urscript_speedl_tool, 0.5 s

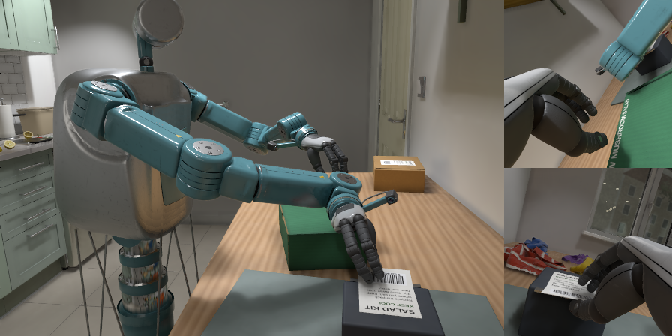R 178 286 537, 21 68 -71, -46 -57 -68, 22, tips 15 28 124, 21 65 126, 4 66 125. L 188 233 910, 25 85 -46, -41 53 75, 26, tips 15 -26 125, 21 -67 125, 4 -67 125. Base. Camera 1230, -1 21 98, 100 4 0

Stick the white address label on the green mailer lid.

speedl(in_tool([0.007, -0.007, -0.012, 0.00, 0.00, 0.00]), a=5) # right
rq_move(241) # right
set_thumb([0.000, 0.015, 0.000]) # right
set_index([0.000, -0.017, 0.000]) # right
set_middle([0.000, -0.014, 0.000]) # right
speedl(in_tool([0.000, 0.000, 0.000, 0.00, 0.00, 0.00]), a=5) # left
rq_move(185) # left
set_thumb([0.000, 0.000, 0.000]) # left
set_index([0.000, 0.000, 0.000]) # left
set_middle([0.000, 0.000, 0.000]) # left
set_base([0.000, 0.000, 0.000])
